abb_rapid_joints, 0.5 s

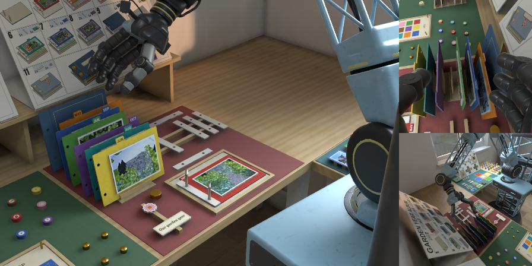R joints 8 31 3 102 54 70 -29, 701 157 208, -7 78 -62, 99 -3 -14, 89, tips 0 -61 176, 30 49 178, 0 51 178, -30 49 178. Torso joints 360. Camera -335 735 747, 68 -54 -50, -62 -78 0
MoveAbsJ [7.8,31.3,3.3,101.8,53.6,70.1,-29.1], vmax, fine, tool0;
g_MoveTo 88.7;
Set_thumb [0.0,-61.4,176.0];
Set_index [30.3,49.4,178.2];
Set_middle [0.0,50.6,178.4];
Set_ring [-30.3,48.7,177.9];
Set_torso [360.4];

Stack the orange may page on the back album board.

MoveAbsJ [22.7,45.5,9.1,105.8,74.7,77.9,-50.6], vmax, fine, tool0;
g_MoveTo 52.3;
Set_thumb [0.0,-42.6,176.0];
Set_index [30.3,34.1,178.2];
Set_middle [0.0,32.2,178.5];
Set_ring [-30.3,33.1,177.9];
